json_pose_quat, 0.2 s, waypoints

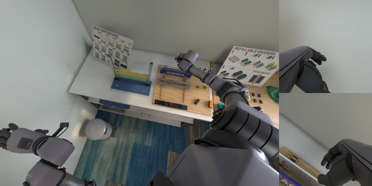R 394 -712 142, 2 0 -100, 57 -82 1, 21, tips 15 29 125, 22 65 125, 5 65 125, -11 40 66, -27 38 59. L 559 273 397, 65 28 -71, -56 -45 -69, 96, tips 15 12 123, 26 -105 124, 5 -106 125, -16 -106 122, -40 -102 103. Base. Camera 202 -42 869, 29 -28 -92, -70 -71 0
{"right": {"position": [0.394, -0.712, 0.142], "rotation": [0.004, 0.954, 0.301, 0.010], "gripper": 0.021, "thumb": [0.015, 0.029, 0.125], "index": [0.022, 0.065, 0.125], "middle": [0.005, 0.065, 0.125], "ring": [-0.011, 0.040, 0.066], "little": [-0.027, 0.038, 0.059]}, "left": {"position": [0.559, 0.273, 0.397], "rotation": [0.298, -0.817, 0.432, -0.237], "gripper": 0.096, "thumb": [0.015, 0.012, 0.123], "index": [0.026, -0.105, 0.124], "middle": [0.005, -0.106, 0.125], "ring": [-0.016, -0.106, 0.122], "little": [-0.040, -0.102, 0.103]}, "base": [0.000, 0.000, 0.000]}

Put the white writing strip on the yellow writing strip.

{"right": {"position": [0.389, -0.718, 0.078], "rotation": [-0.009, 0.954, 0.298, 0.013], "gripper": 0.020, "thumb": [0.015, 0.030, 0.125], "index": [0.022, 0.064, 0.125]}, "left": {"position": [0.560, 0.273, 0.397]}}
